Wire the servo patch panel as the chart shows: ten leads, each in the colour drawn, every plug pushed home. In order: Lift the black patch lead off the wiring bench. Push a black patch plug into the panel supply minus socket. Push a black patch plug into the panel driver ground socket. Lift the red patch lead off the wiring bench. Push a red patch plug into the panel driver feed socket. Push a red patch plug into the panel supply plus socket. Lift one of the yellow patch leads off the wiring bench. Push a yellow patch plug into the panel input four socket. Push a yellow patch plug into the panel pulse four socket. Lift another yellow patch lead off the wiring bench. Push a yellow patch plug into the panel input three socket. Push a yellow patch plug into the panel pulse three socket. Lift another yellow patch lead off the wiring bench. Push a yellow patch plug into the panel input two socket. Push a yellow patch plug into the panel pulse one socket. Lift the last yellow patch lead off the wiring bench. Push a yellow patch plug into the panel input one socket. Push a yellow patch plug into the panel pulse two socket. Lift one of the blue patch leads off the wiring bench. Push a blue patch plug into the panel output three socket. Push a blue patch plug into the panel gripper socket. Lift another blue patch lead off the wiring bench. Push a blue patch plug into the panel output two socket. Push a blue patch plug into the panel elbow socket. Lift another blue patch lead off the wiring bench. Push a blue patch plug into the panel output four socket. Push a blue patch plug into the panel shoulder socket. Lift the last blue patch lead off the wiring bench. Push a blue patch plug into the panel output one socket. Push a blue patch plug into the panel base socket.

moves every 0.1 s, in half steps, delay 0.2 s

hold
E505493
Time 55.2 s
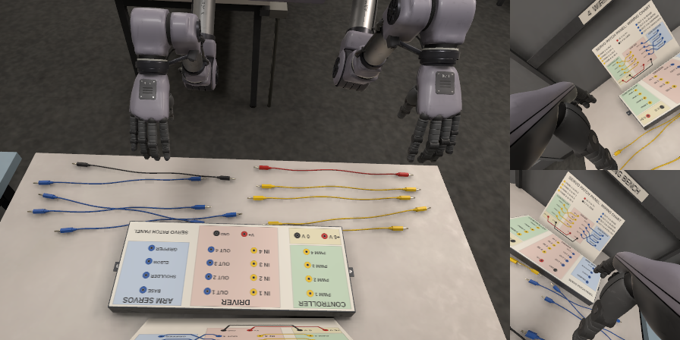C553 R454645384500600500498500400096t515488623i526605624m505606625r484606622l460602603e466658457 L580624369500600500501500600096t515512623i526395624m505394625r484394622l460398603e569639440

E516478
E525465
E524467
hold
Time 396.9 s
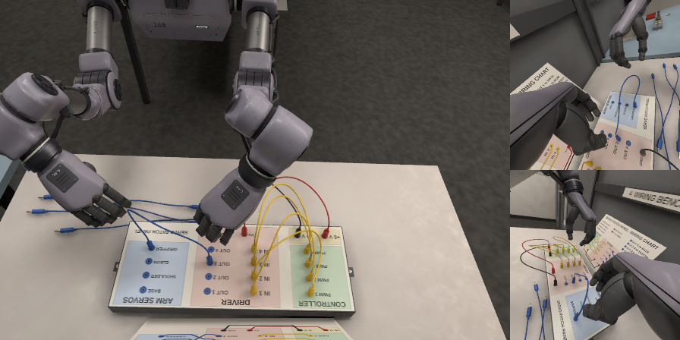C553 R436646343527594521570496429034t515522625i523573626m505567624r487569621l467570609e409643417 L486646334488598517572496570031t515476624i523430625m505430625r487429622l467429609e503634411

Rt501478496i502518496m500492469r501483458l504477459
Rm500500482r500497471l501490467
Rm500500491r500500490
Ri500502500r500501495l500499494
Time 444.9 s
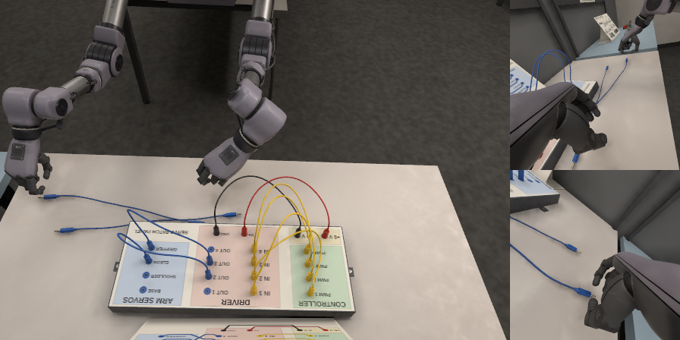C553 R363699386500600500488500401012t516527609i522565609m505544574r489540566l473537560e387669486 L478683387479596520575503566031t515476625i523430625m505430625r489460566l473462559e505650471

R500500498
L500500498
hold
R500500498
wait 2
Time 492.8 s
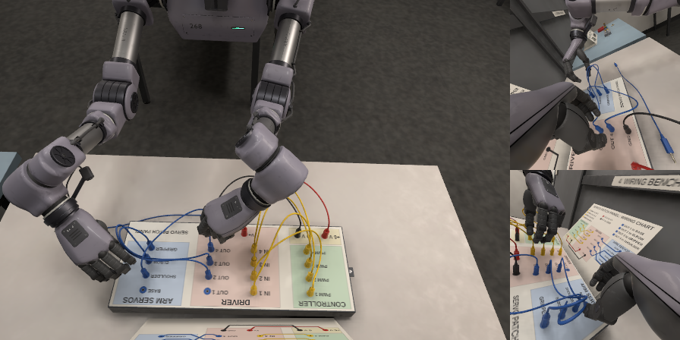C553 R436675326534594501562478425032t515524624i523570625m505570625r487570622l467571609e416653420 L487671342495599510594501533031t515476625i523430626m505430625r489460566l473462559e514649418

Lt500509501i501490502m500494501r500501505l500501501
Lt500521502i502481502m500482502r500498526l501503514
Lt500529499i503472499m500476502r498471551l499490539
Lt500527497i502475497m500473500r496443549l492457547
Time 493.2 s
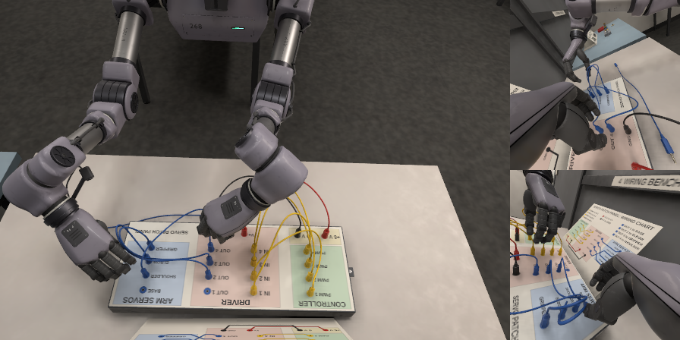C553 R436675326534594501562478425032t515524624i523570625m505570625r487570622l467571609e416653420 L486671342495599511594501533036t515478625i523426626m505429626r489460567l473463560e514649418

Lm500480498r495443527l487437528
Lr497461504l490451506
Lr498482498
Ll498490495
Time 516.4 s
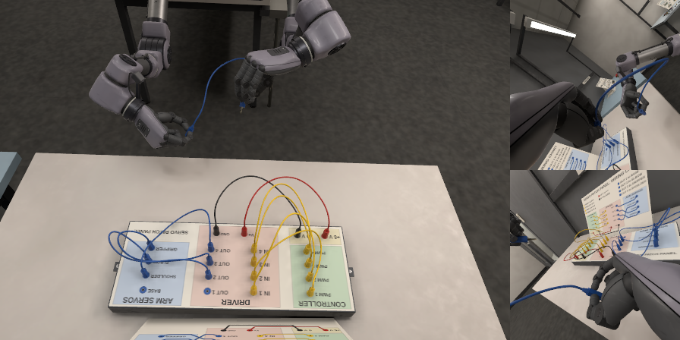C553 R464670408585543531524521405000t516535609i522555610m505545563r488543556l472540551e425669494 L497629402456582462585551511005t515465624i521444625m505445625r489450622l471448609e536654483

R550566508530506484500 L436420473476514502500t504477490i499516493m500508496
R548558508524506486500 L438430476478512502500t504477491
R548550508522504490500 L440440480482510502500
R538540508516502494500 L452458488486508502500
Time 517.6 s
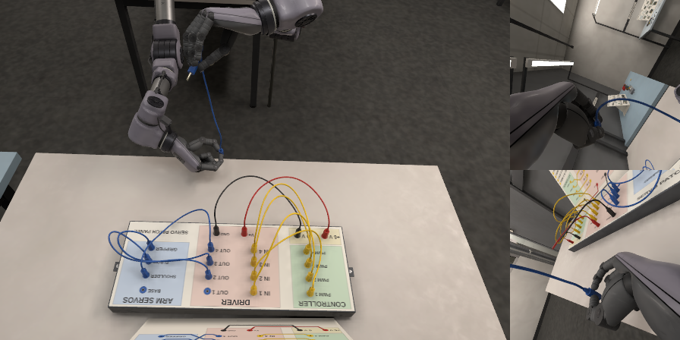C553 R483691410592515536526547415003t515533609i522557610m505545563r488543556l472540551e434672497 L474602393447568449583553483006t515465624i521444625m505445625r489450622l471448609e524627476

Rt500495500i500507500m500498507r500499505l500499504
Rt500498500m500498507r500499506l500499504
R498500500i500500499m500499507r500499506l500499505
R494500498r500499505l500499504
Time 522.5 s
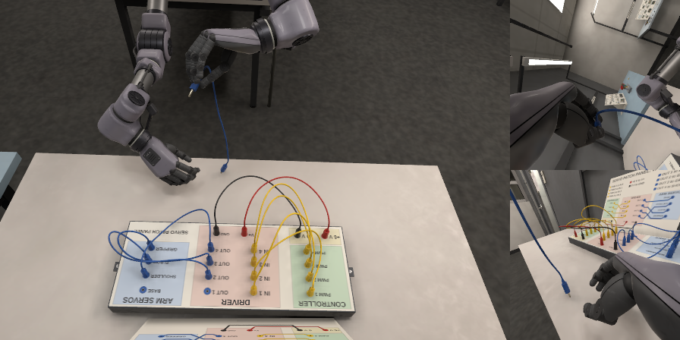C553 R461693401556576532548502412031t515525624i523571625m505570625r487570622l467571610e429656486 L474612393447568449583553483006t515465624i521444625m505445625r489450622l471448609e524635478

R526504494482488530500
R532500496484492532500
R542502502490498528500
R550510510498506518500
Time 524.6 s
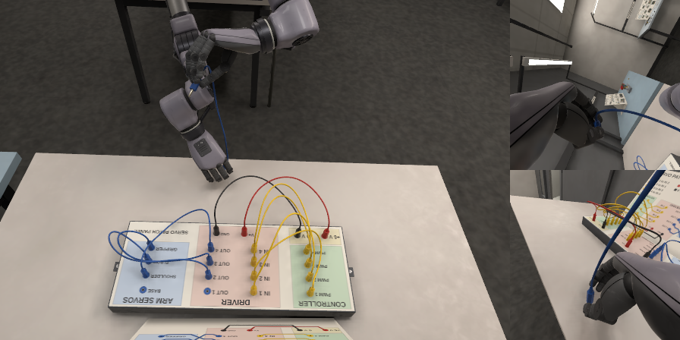C553 R483700406522595522552507415029t515525624i522569625m505569625r487568622l467569610e455662495 L474612393447568449583553483006t515465624i521444625m505445625r489450622l471448609e524635478

Rt500501501i500497501r500495500l501495500
Ri500496500m500495500l501494500
Rt500503500i499495500m500495500r500494500l501494500
Rt500504500i499494500m500495500r500494500l501494500
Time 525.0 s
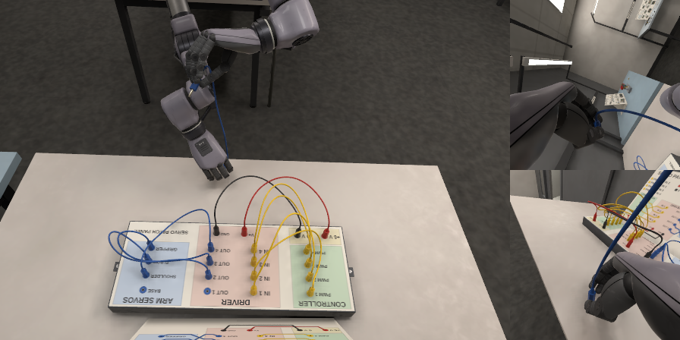C553 R484700406522595522552507415019t515530624i522564625m505564625r488563622l468564610e455663495 L474612393447568449583553483006t515465624i521444625m505445625r489450622l471448609e524635478

Rt500504500i499495500m500495500r500494500l501494500
Rt500504500i499494500m500495500r501494500l501494500
Rt500499500i500499499m500495500r500495500
Ri500499499m500495500
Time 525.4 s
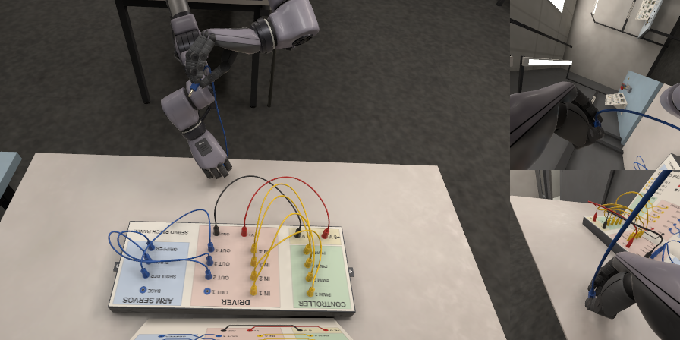C553 R484700406522595522552507415010t515534625i521559626m505558625r488556622l470557610e455663495 L474612393447568449583553483006t515465624i521444625m505445625r489450622l471448609e524635478

Rt500505499i500495499m500499500r500497500l500498500
Rt501517495i499490497m500499498l501498500
Rt502523492i499488496m500498498
Rt503520493m500496498
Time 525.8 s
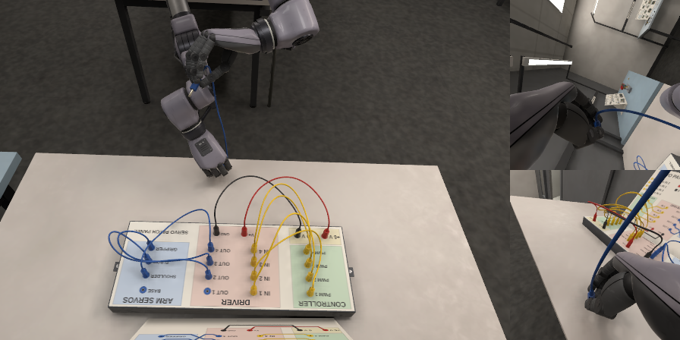C553 R484700406522595522552507415008t515532625i521557626m505554626r489551622l471553610e455663495 L474612393447568449583553483006t515465624i521444625m505445625r489450622l471448609e524635478

R500498500i499487495m500494497 L500502500t503485495i499513495
R502492500m500493497 L504506498502498498500
R504482502502500500500t504519493i499486495 L510514498506494498500
R502466502t504520493 L518526498514490496500
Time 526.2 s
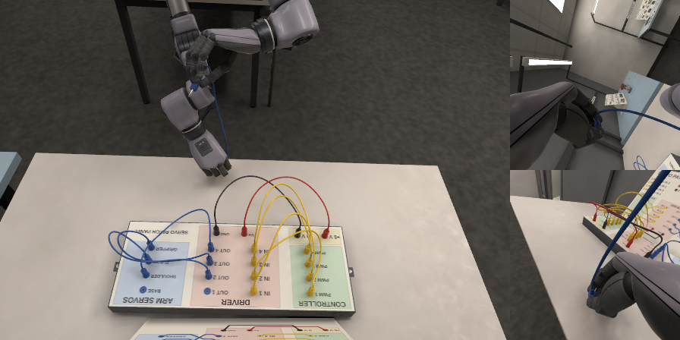C553 R484700406522595522552507415005t514536624i521557626m505556626r489549622l471551610e455663495 L474612393447568449583553483006t515465624i521444625m505445625r489450622l471448609e524635478

R500452502 L526536496520486494500
R498440496498500500500t505521492i499485494 L530542496524484492500
R494434492494498500500m500493496 L532546496528482492500
R486430488492496500500t505521492 L534546496528480494500
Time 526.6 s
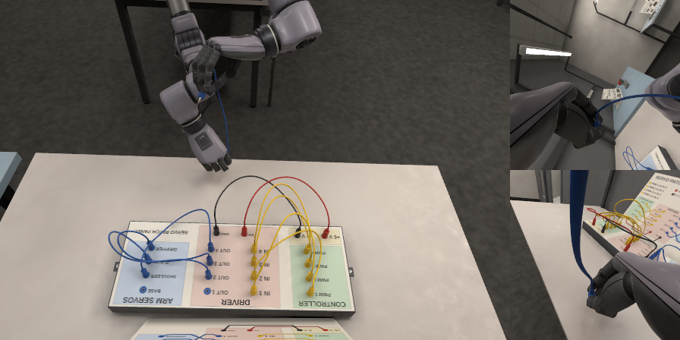C553 R484693407522595523552508415005t514536624i521557626m505555626r489549622l471551610e456661494 L478618393452574453586551494006t515466624i521445625m505445625r489450622l471448609e524638478

R480432488490494500500i499484493 L536546498526480494500
R474432486486490498500t505522491 L534544502526478492500
R468434484484488498500t505523491m500492496 L534540502524478494500
R462432482482486500500 L534542502524478494500t503483494i499513494m500505497
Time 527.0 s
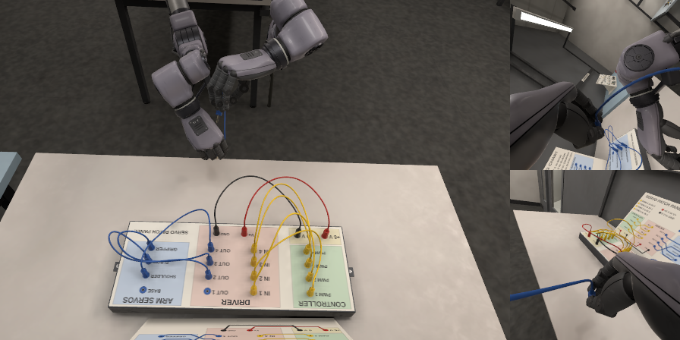C553 R481678404522596517554503416005t514536624i521557626m505555625r489549622l471551610e455657491 L486629392463585463587545517006t515466624i521445625m505445625r489450622l471448609e526641479

R458430482478484500500t505523491i499483493 L536542502524476494500t503484495
R456430484476480498500t505524490 L534538504524476494500t503483495
R454434484476480500500i499482493 L532536506522478496500t503484495i499512495m500505498
R454438484474482502500 L530530504518480496500
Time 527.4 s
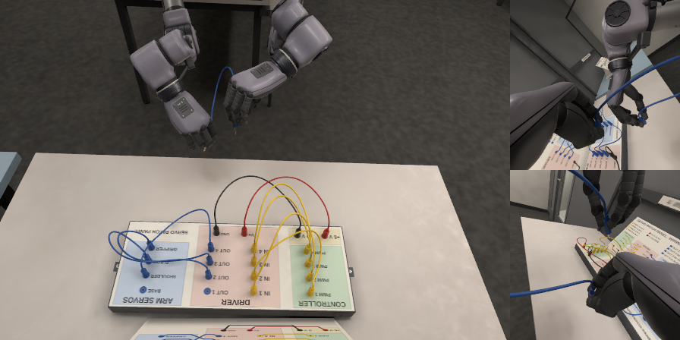C553 R473663400521598505563491423005t514536624i521557626m505555625r489549622l471551610e449653487 L494638393473593474584536540005t515466624i521445625m505445625r489450622l471448609e526645480

R462448488478484500500 L524524504514484496500
R472464492484488500500 L516518504512490498500
R482476494490494500500 L510510502508494498500
R492490498496498500500
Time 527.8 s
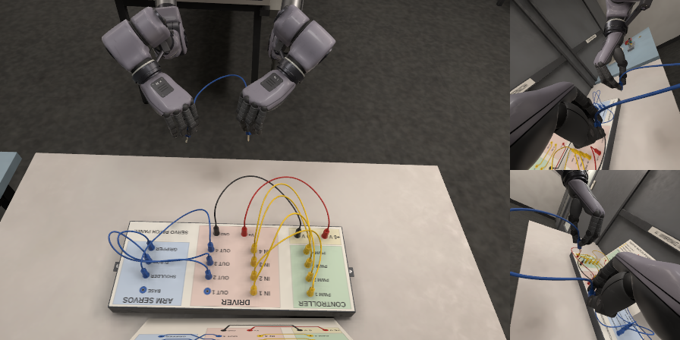C553 R464649397520597490573478436005t514536624i521557626m505555626r489549622l471551610e441649484 L501645394479596484578527557006t515466624i521445625m505445625r489450622l471448609e527648481

hold
R500502500
hold
hold
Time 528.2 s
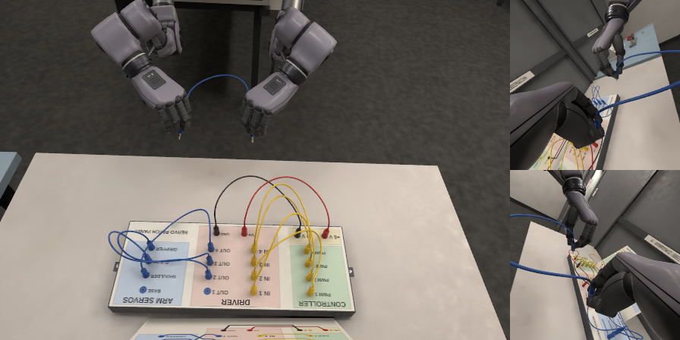C553 R461646396520597486575475439005t514536624i521557626m505555626r489549622l471551610e438648483 L502646395480597487577524560006t515466624i521445625m505445625r489450622l471448609e527648481

hold
hold
R500500498
Rt506523491i498481492
hold
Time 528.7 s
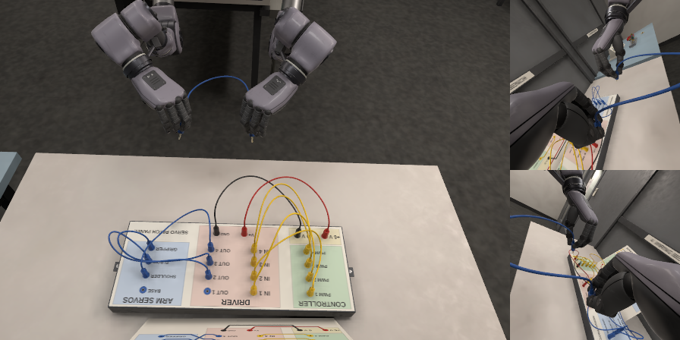C553 R461646396520597486575475439005t514536624i521557626m505555626r489549622l471551610e438648483 L502646395480597487577524560006t515466624i521445625m505445625r489450622l471448609e527648481

hold
B503500500
B511498498
B522496496
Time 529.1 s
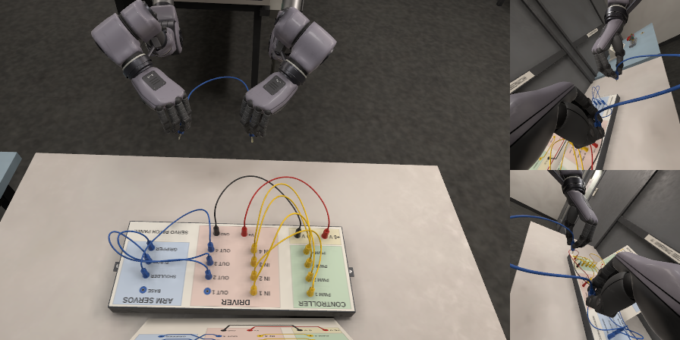C553 R461646395520597486575475439005t515536624i521557626m505555625r489549622l471551610e438648483 L502646395480597487577524559006t515466624i521445625m505445625r489450622l471448609e527648481

B534494495
B544493493
B552492492
B557490491
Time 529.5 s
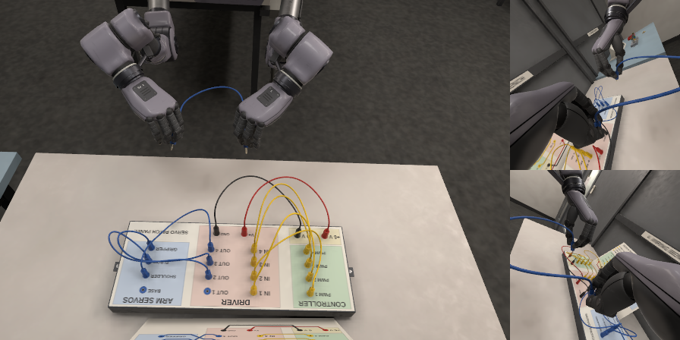C553 R457647385520597486574475438005t515536624i521557626m505555625r489549622l471551610e436648474 L498647384480597487577524559006t515466624i521445625m505445625r489450622l471448609e525648472

B561489490
B564489490
B562490490
B560490491
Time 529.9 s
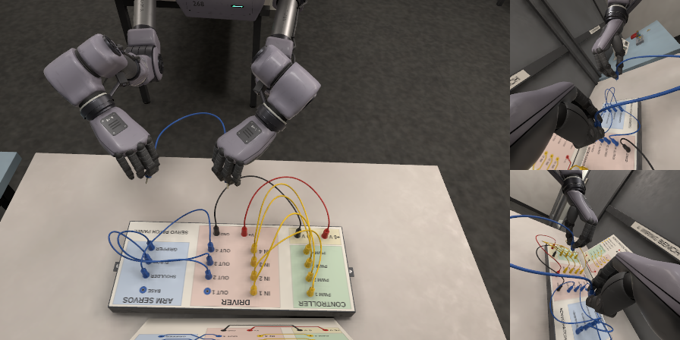C553 R446646360520597485572475436005t515536624i521557626m505555625r489549622l471551610e428648451 L487646357479597487579524556006t515466624i521445625m505445625r489450622l471448609e517648446

B555491491
B549492492
B539493494
R502502504 B529495496
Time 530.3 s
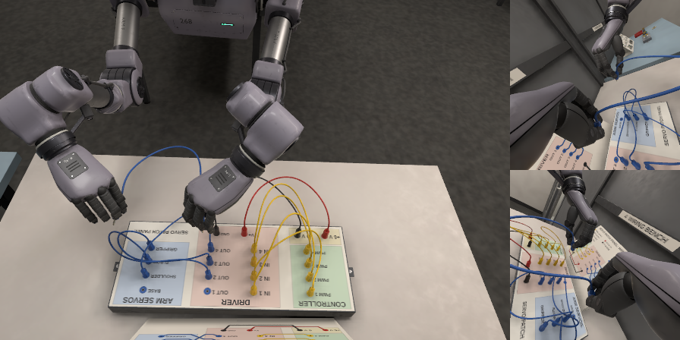C553 R435646335519597485571475434005t515536624i521557626m505555625r489549622l471551610e420648426 L476646331479597488581524554006t515466624i521445625m505445625r489450622l471448609e509648419

B517497497
B506499499
hold
Ri498480491
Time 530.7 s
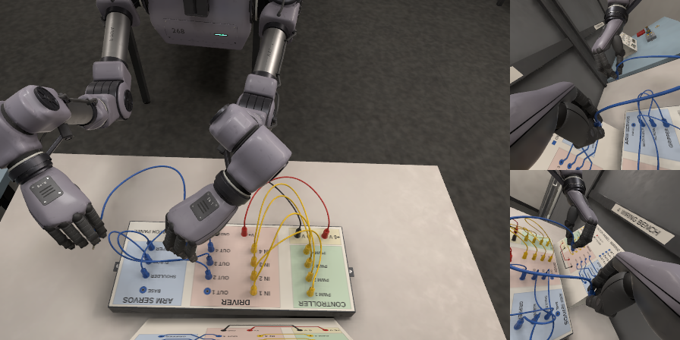C553 R431646324519597485570475433005t515536624i521557626m505555625r489549622l471551610e415648414 L471646320479597488581524553006t515466624i521445625m505445625r489450622l471448609e504648405

hold
hold
hold
hold
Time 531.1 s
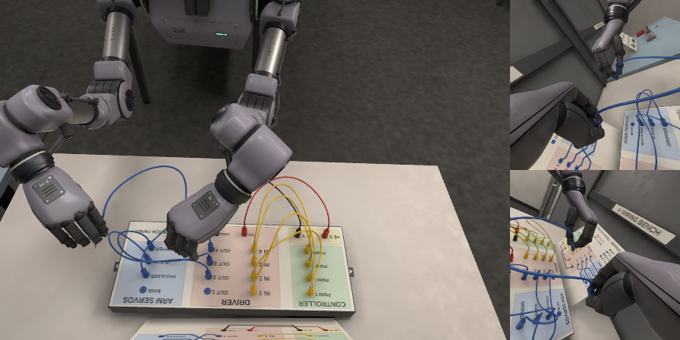C553 R431646325519597485570475433005t515536624i521556626m505555625r489549622l471551610e415648414 L472646321479597488581524553006t515466624i521445625m505445625r489450622l471448609e504648405

hold
R502498496504502498500 L502498496504498500500
R507494493508504495500 L503496490508494501500
R513490487511510491500 L504494482514490501500
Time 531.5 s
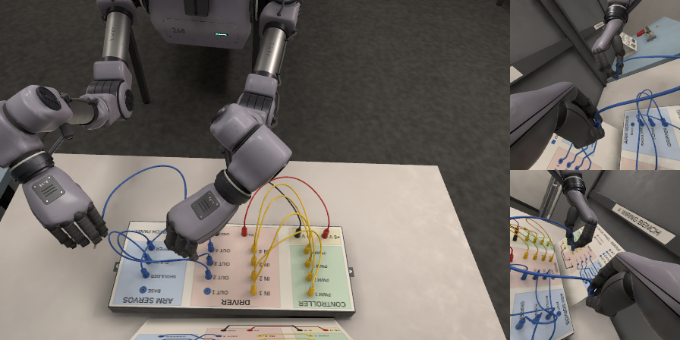C553 R431646325519597485570476433005t515536624i521556626m505555625r489549622l471551610e415648414 L472646321479597489581524553006t515466624i521445625m505445625r489450622l471448609e504648405

R519490482517514486500 L508494475520486502500
R520496482521514484500 L512498473524484502500t502482494i499513495
R522498482524516482500 L514506475526482502500
R522506482526518482500 L516514480526480502500
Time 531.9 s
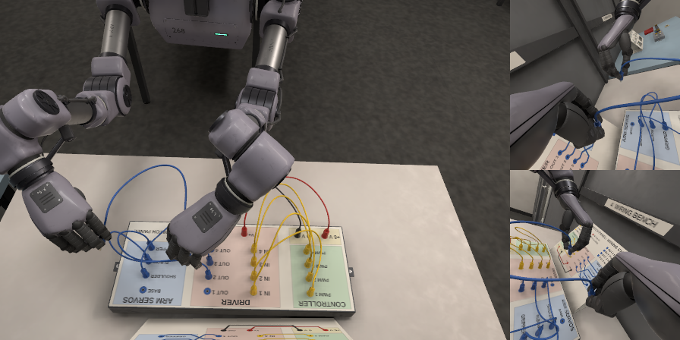C553 R434645322526596494562478425005t515536624i521556626m505555625r489549622l471551610e416643412 L473646317478598499576517563006t515466624i521445625m505445625r489450622l471448609e505641402

R520514482525518484500 L519518482526478504500t503480493i499514494
R520526482523518484500 L519524484524478504500t504477492i499515493m500506497
R520538480523518484500 L517530486520480502500t504476491i499516493
R515564483515514489500 L509548489508486501500t503480493i499514494
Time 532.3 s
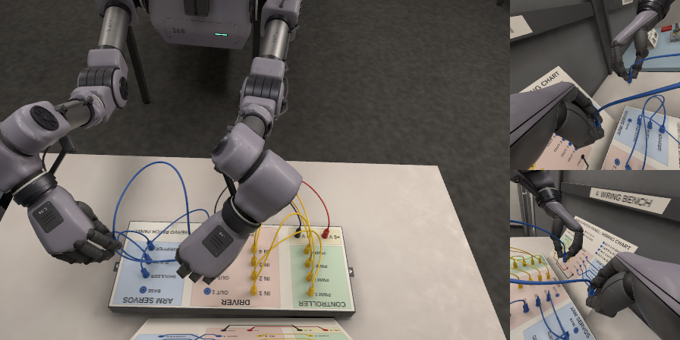C553 R440647319539592508549486414005t515536624i521556626m505555625r489549622l471551610e416635410 L476649313475595517565504576005t514466624i521445625m505445625r489450622l471448609e507630399

R509586487507510493500 L503570492t503483494i499513494m500505497
R504598498 L500590502
R500592502498500500500 L501594508500500500500t503484495i499512495m500505498
R498582500 L499594512
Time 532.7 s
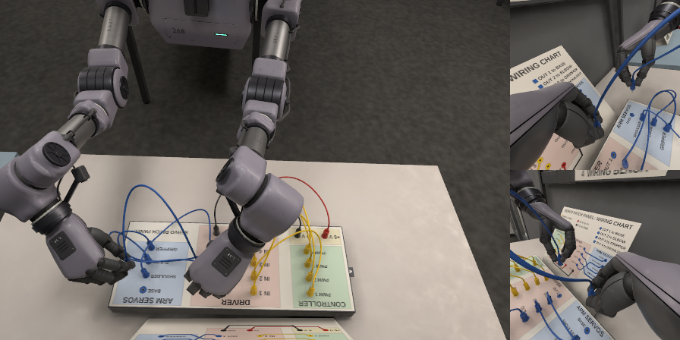C553 R443662316547587513540492409005t515536624i521556626m505555625r489549622l471551610e416635410 L478661312473594520559500581005t514466624i521445625m505445625r489450622l471448609e509630399

R498566496496500500500 L499580512
R500554496 L499562510
R500546500 L501542508
R500534500500500502500 L501528506
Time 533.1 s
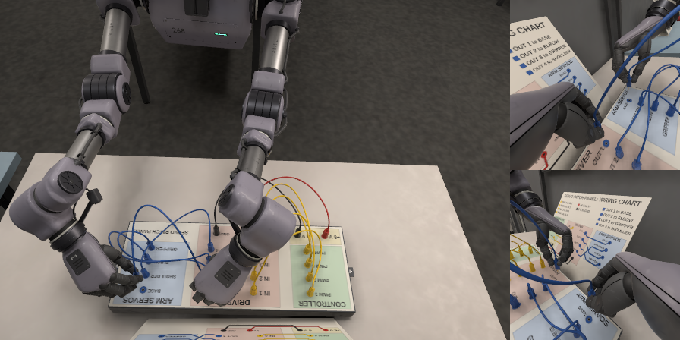C553 R443679316547587512541490409005t515536624i521556626m505555625r489549622l471551610e416640411 L478680314473594520559500581006t514466625i521445625m505445625r489450622l471448609e509643402

R500528500 L500522504
R500516500500500500500 L500512502
R500510502t505522491i498479490 L500506502
L500504502
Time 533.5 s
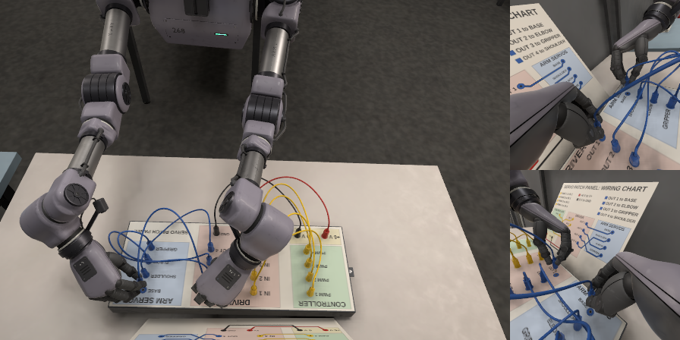C553 R443686316547588512541491409005t515536624i521556626m505555625r489549622l471551610e416640411 L478686315473594520559500581006t514466625i521445625m505445625r489450622l471448609e509648404

R500502500
hold
hold
Rt506524491m500494497
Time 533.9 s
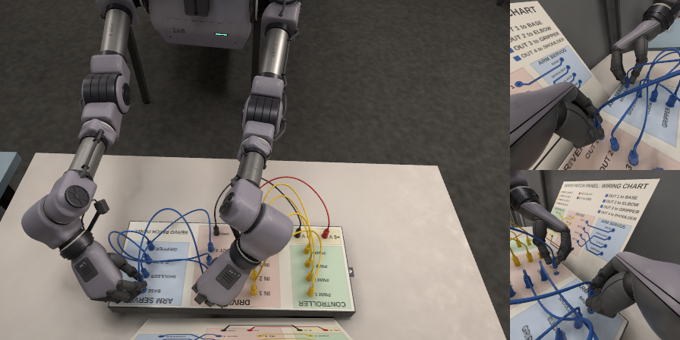C553 R443687316547588512541491409005t515535624i521555626m505554625r489549622l471551610e416641412 L478687316473594520559500581006t514466625i521445625m505445625r489450622l471448609e509649404

hold
hold
R500498502 L500498502
hold
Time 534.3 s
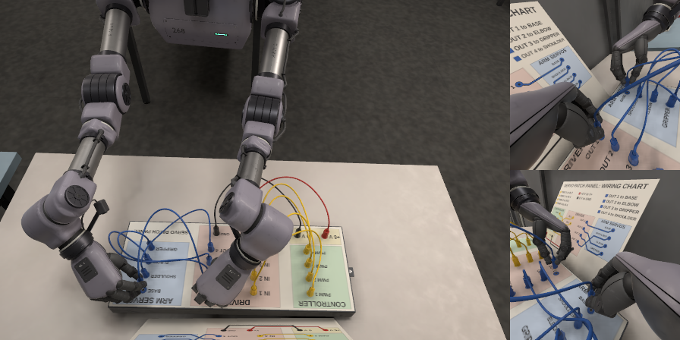C553 R443687316547588512541491409005t515535624i521555626m505554625r489549622l471551610e416641412 L478687316473594520559500581006t514466625i521445625m505445625r489450622l471448609e509649404

hold
hold
hold
R500504500 L500502498504500502500
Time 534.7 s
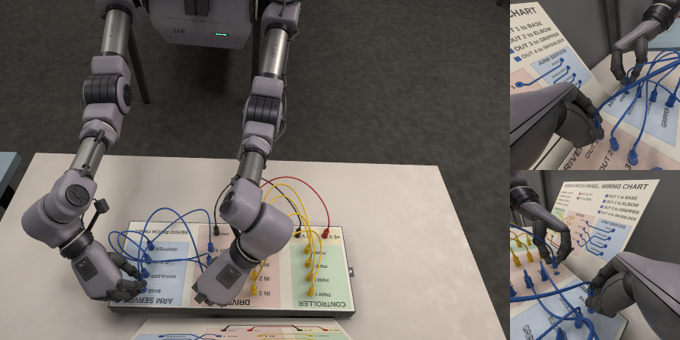C553 R443687316547588512541491409005t515535625i521555626m505554625r489549622l471551610e416642412 L478687316473594520559500581006t514466625i521445625m505445625r489450622l471448609e509649405

R500508500498500502500 L502504498506500503500
R502508498 L502506498504500504500t504484495
R502508500 L500508500
R500508500 L500508500
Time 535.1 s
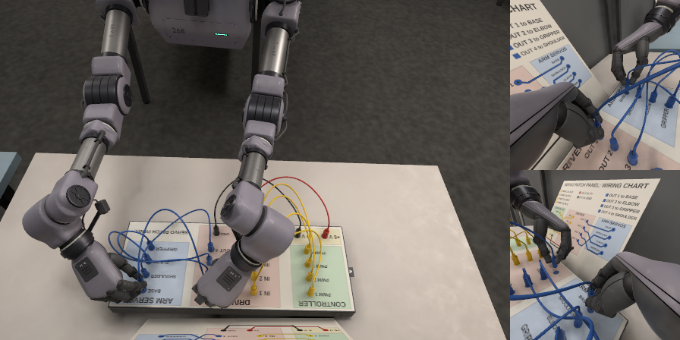C553 R443688316546588511541490409005t515535625i521555626m505554625r489549622l471551610e416642412 L478687316471593523559498581006t514466625i521445625m505445625r489450622l471448609e509647404

R498508500 L500508500
R500506500 L500506500
R500506500 L500506500
R500506500 L500508500
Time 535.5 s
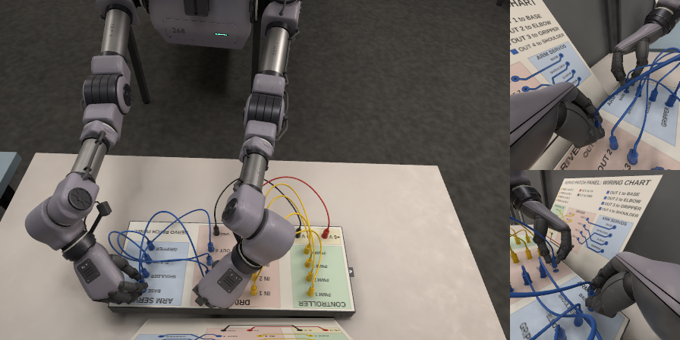C553 R443689316546588511541490409005t515535625i521555626m505554625r489549622l471551610e416642412 L478689316471593523559498581006t515466625i521445625m505445625r489450622l471448609e510646403

R500506500 L500510502t503482494
R500504502 Lt503480493i499514494
R500504502 Lt503477491i499515493m500505497
Rt503524491m500496498 Lt503476491i499516493m500506497
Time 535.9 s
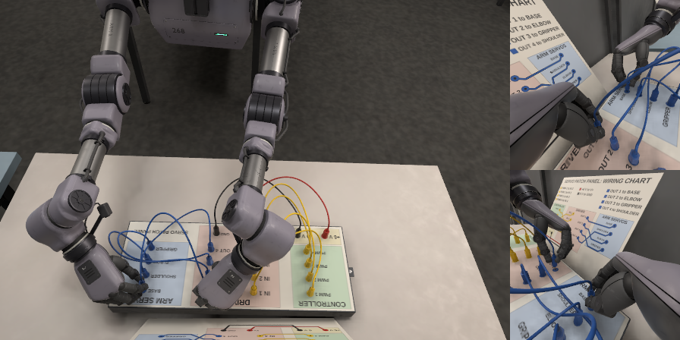C553 R443690316546588511541490409005t516535625i521555626m505554625r489549622l471551610e416641412 L478689315470593523559499581005t516466625i521445625m505446625r489450622l471448609e510646403

hold
Lt502477491
L500506504
L500504504
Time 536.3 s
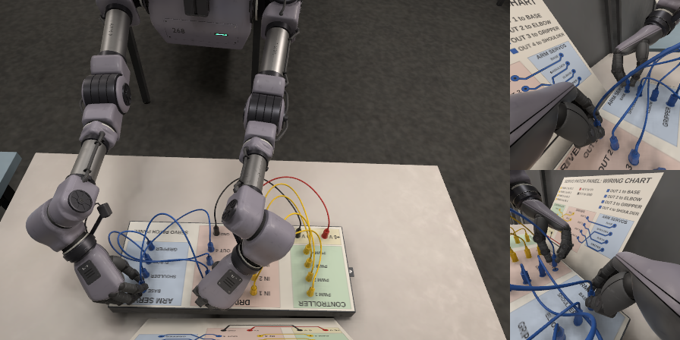C553 R443690316546588511541490409005t515535625i521555626m505554625r489549622l471551610e416641412 L478689315471593523559499581005t516465624i521445625m505445625r489450622l471448609e510646403

L498500504
L498494504
L500490502t503481493i499515494m500506497
L500488500t503485495i499512495m500505497
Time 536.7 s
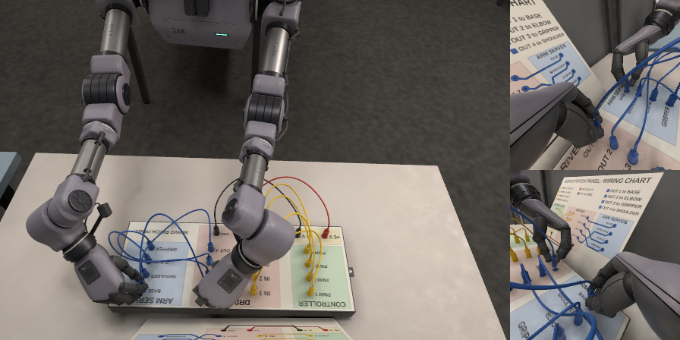C553 R443690316546588511541490409005t515535625i521555626m505554625r489549622l471551610e416641412 L478689316471593523559498581005t515465624i521445625m505445625r489450622l471448609e510646403

hold
hold
Lm500505498
hold
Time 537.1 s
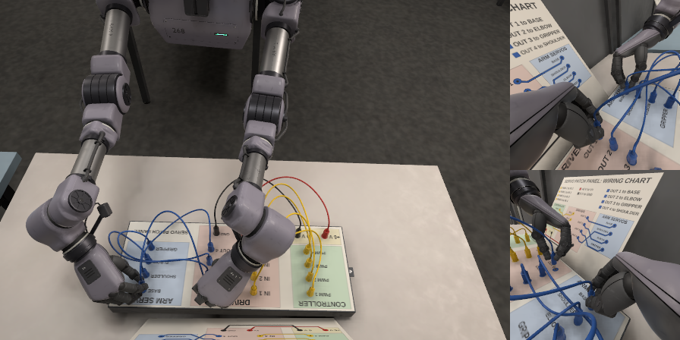C553 R443690316546588511541490409005t515535625i521555626m505554625r489549622l471551610e416641412 L478687316471593523559498581005t515465624i521445625m505445625r489450622l471448609e510647403

hold
hold
L502500500498500500500
L502500498496500502500
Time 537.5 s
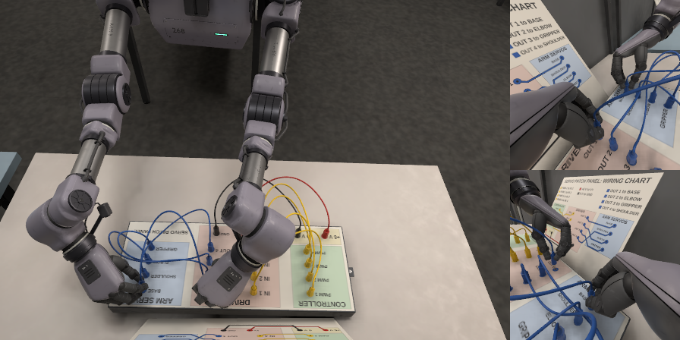C553 R443690316546588511541490409005t515535625i521555626m505554625r489549622l471551610e416641412 L478687316471593523559498581005t515466624i521445625m505445625r489450622l471448609e510646403

L502504500
L500508500
L500510500
L500508500
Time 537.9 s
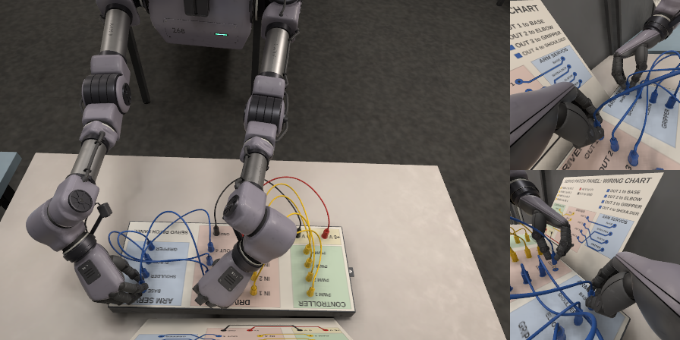C553 R443690316546588511541490409005t515535625i521555626m505554625r489549622l471551610e416641412 L478688316470593522559500581005t515466624i521445625m505445625r489450622l471448609e510648404

L500506500
L500506502
L500506502
L500508502
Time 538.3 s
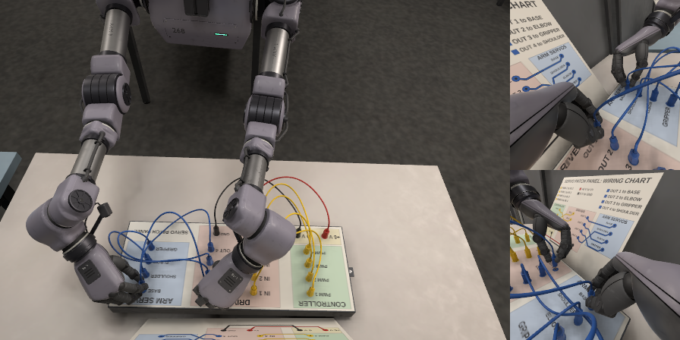C553 R443690316546588511541490409005t515535625i521555626m505554625r489549622l471551610e416641412 L478689315470593522559500581005t515466624i521445625m505445625r489450622l471448609e510648404

hold
hold
hold
R500504502498500502500t504527489i498479490 Lt504482494i499513495
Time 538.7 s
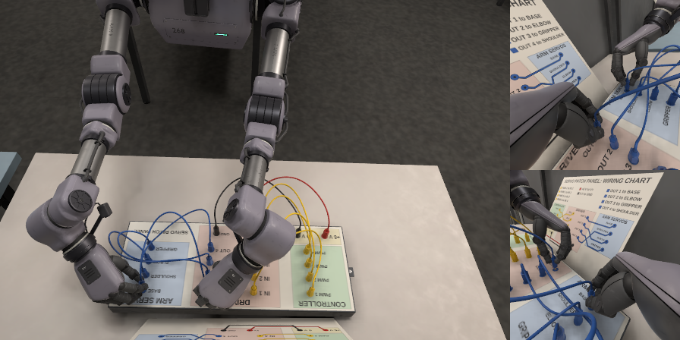C553 R443690316546588511541490409005t515535625i521555626m505554625r489549622l471551610e416641412 L478690316470593522559500581005t514466624i521445625m505445625r489450622l471448609e510648404

R498506502497502506500t504529488i498477489m500495498 L502504502t504478492i499515493m500507497
R498508504495502510500t504530487 L504506502t504479493i499514494m500506497
R498508504495500510500i498477488m500494497 L504508502t504476491i499516493m500507497
R498510504497500508500 L502510502t505473489i499517492m500508496
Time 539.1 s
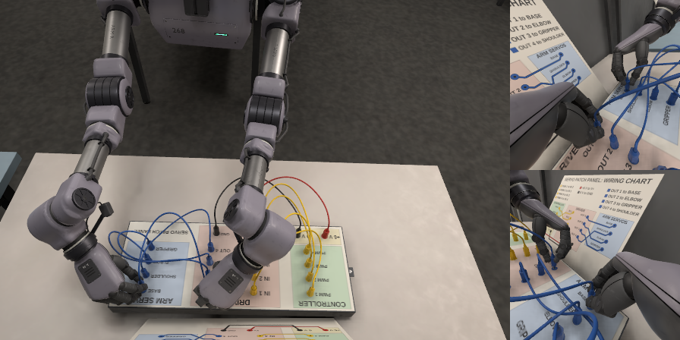C553 R442691316543590509541490409005t515535624i521555626m505554625r489549622l471551610e417644413 L479690315470593522559500581005t515465624i521445625m505445625r489450622l471448609e510648404

R498512504t506528488i498476488 L500510504t505471487i498519491m500509495
R499516506 L501514508
R499516508500500502500 L501518508
R497520510500500502500 L503516508t506472488m500511495
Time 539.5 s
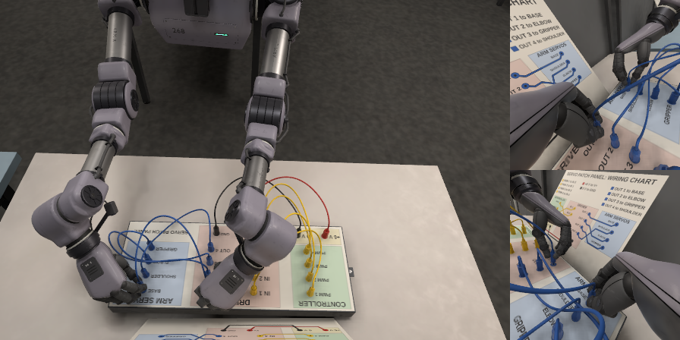C553 R442692316539592507541490409004t514536624i521555626m505554625r489549622l471551610e418648414 L479691315469593522559501581004t515464624i521446625m505444625r489450622l471448609e510649404

R499524512 L503520510
R499528512 L501522512
R499530512 L501526512
R499530514 L503526512
